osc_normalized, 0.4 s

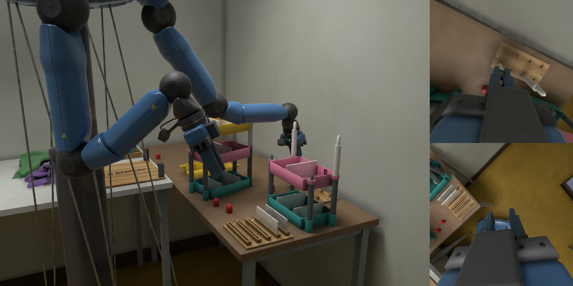R 420 -124 324, 42 12 -90, 26 -97 0, 34. L 485 627 133, 16 27 -95, 87 -50 0, 10. Base. Camera 746 -944 636, -36 89 -27, 93 37 -1

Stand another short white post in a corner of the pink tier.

[0.000, 0.000, 0.000, 0.000, 0.000, 0.000, 0.27, 0.046, -0.064, 0.320, -0.025, 0.012, -0.056, 1.00, 0.000, 0.000, 0.000]
